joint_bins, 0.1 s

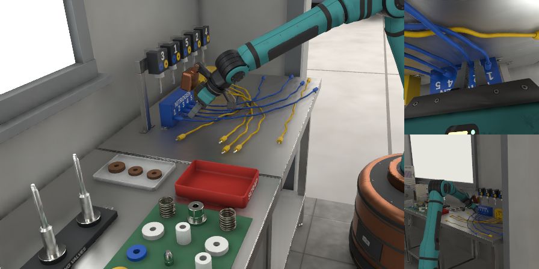R joints -43 21 91 -35 38 56, 779 556 835, 63 10 -77, -16 99 0, 13. Camera 91 1572 1349, 49 -76 -44, -85 -52 -6

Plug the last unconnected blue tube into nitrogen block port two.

128 128 129 124 126 132 0
